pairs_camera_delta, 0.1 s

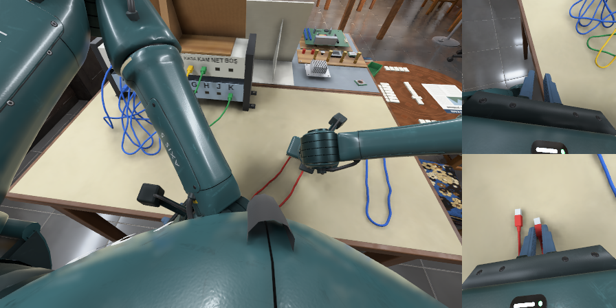R 218 7 560, 28 7 96, 89 37 -29, 13. L -115 122 395, -56 18 81, 54 -67 51, 20. Base. Head 8 52. Camera 461, 0 -62 -79

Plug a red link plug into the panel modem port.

R: position x=+3 y=-1 z=-4 rotation rx=-0.4 ry=+0.4 rz=+0.0 grip=-13 | L: position x=+6 y=-4 z=+2 rotation rx=-0.3 ry=+1.0 rz=+0.8 | base forward=+0 left=+0 turn_left=+0.0
